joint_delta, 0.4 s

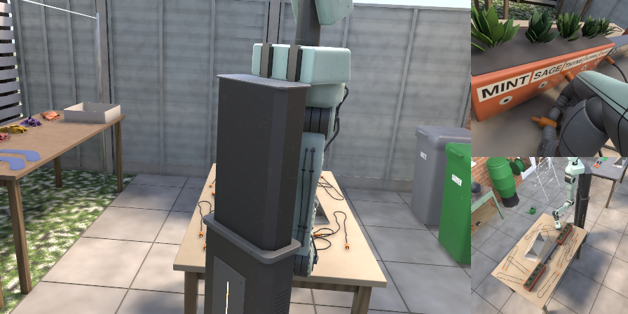R joints -36 -10 111 29 -84 -36, 280 297 0, -24 -4 -97, 21 97 -9, 0, tips 22 41 128, 25 69 130, 8 52 85, -13 49 75. Torso joints 693. Base. Camera -731 -655 803, 62 73 -30, 77 -63 5

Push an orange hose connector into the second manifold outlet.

R500504535498466519499t501508497i501493497m500500495r500501496 B500500500
